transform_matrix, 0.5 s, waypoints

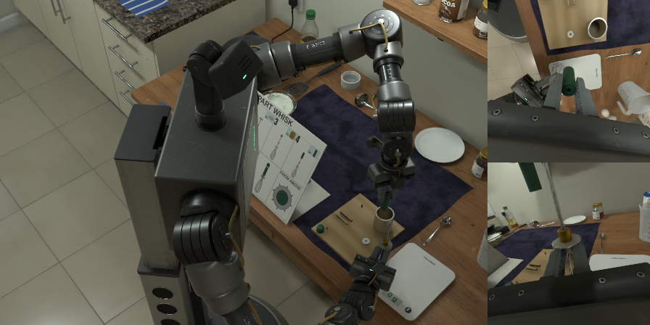R 493 36 159, 36 93 -2, 93 -36 -1, 13. L 482 107 291, 0 -1 -100, 91 42 0, 20. Base. Camera 282 -963 1570, -11 66 -74, 99 13 -4
right matrix: 0.012 0.934 0.357 0.493 0.013 -0.357 0.934 0.036 1.000 -0.006 -0.016 0.159; gripper: 0.013
left matrix: -0.418 0.908 0.002 0.482 0.908 0.418 -0.011 0.107 -0.010 -0.003 -1.000 0.291; gripper: 0.020
base: 0.000 0.000 0.000

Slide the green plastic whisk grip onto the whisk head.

right matrix: 0.011 0.934 0.356 0.493 0.013 -0.357 0.934 0.036 1.000 -0.006 -0.016 0.159; gripper: 0.000
left matrix: -0.418 0.908 -0.001 0.498 0.908 0.418 -0.019 0.028 -0.017 -0.009 -1.000 0.334; gripper: 0.000
